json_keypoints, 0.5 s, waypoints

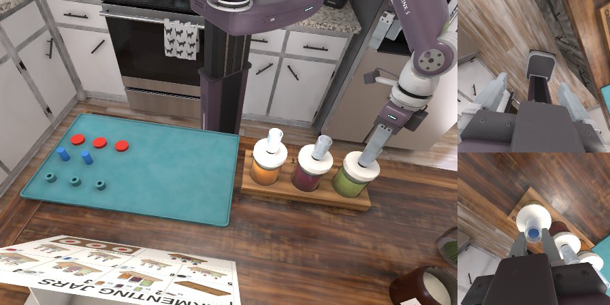R 589 -153 210, 4 -1 -100, 7 -100 1, 30. L 385 153 299, 0 0 -100, 0 -100 0, 94. Base. Camera 664 -715 641, -46 45 -76, 63 77 8
{"right": {"points": [583.3, -152.3, 330.1, 586.9, -128.0, 210.0, 590.5, -177.7, 210.4]}, "left": {"points": [385.1, 152.6, 419.3, 384.8, 95.7, 299.3, 384.8, 209.7, 299.4]}, "base": [0.0, 0.0, 0.000]}

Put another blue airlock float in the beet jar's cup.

{"right": {"points": [580.7, -155.2, 336.4, 584.0, -125.0, 216.3, 587.9, -186.8, 216.8]}, "left": {"points": [385.3, 152.6, 419.2, 385.1, 95.7, 299.1, 385.1, 209.7, 299.3]}, "base": [-0.1, -0.1, 0.000]}
